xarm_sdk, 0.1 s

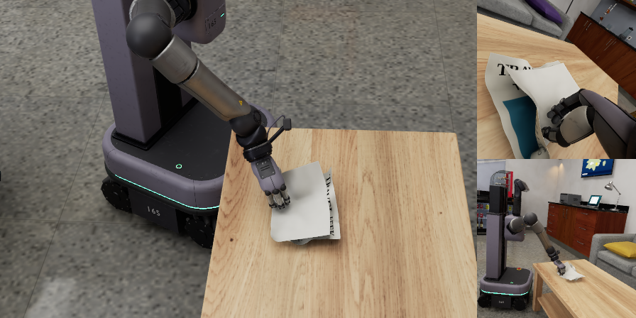R 478 -292 445, 17 19 -97, 71 -70 -1, 14, tips 11 18 104, 18 45 105, 4 44 105, -10 39 102. Camera 1108 -1379 1699, -42 61 -67, 85 53 -5
arm.set_servo_cartesian([478.3, -292.3, 444.5, -179.2, -14.5, 45.3])
arm.set_gripper_position(145)
arm.move_thumb(11.0, 18.5, 104.2)
arm.move_index(17.7, 45.2, 105.0)
arm.move_middle(3.8, 44.4, 105.0)
arm.move_ring(-10.2, 39.2, 101.7)

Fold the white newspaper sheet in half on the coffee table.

arm.set_servo_cartesian([478.2, -291.8, 442.6, -179.0, -11.5, 46.3])
arm.set_gripper_position(169)
arm.move_thumb(10.9, 16.3, 104.4)
arm.move_index(17.7, 45.2, 104.9)
arm.move_middle(3.7, 45.8, 105.4)
arm.move_ring(-10.3, 40.2, 101.9)
